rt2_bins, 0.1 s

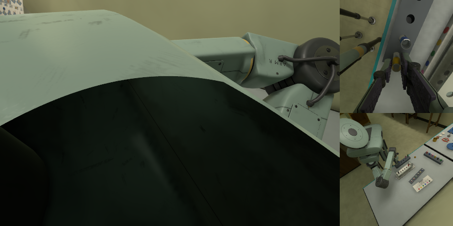R 188 286 101, 0 -1 -100, 65 76 0, 18. Base. Head 60 49. Camera 195 67 477, 33 57 -76, 87 -50 0

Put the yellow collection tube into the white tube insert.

0 128 128 128 128 128 128 233 128 128 128 128 128
